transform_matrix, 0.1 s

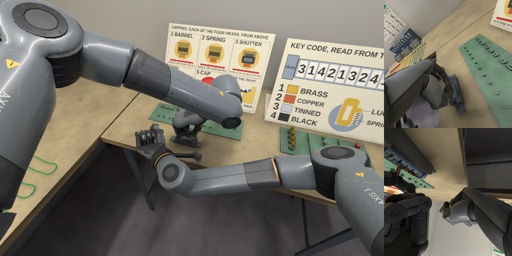R 529 191 918, 81 37 46, 16 61 -78, 0, tips 38 63 102, 25 42 64, 6 40 65, -13 37 59. L 536 67 864, 0 0 -100, -4 -100 0, 0, tips 17 -39 108, 24 -51 109, 6 -44 66, -13 -42 59. Base. Head 6 46. Camera 130 8 1322, 69 7 -72, 10 -99 0
right matrix: 0.566 0.158 0.809 0.529 -0.701 0.609 0.371 0.191 -0.434 -0.777 0.455 0.918; gripper: 0.000; thumb: 0.038 0.063 0.102; index: 0.025 0.042 0.064; middle: 0.006 0.040 0.065; ring: -0.013 0.037 0.059
left matrix: 0.999 -0.040 0.001 0.536 -0.040 -0.999 0.003 0.067 0.001 -0.003 -1.000 0.864; gripper: 0.000; thumb: 0.017 -0.039 0.108; index: 0.024 -0.051 0.109; middle: 0.006 -0.044 0.066; ring: -0.013 -0.042 0.059
base: 0.000 0.000 0.000
head: 0.100 0.804

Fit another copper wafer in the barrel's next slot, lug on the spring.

right thumb: 0.037 0.064 0.102; ring: -0.013 0.037 0.060
left matrix: 0.999 -0.040 0.001 0.536 -0.040 -0.999 0.003 0.067 0.001 -0.003 -1.000 0.862; thumb: 0.018 -0.043 0.106; index: 0.024 -0.046 0.107; ring: -0.013 -0.041 0.059
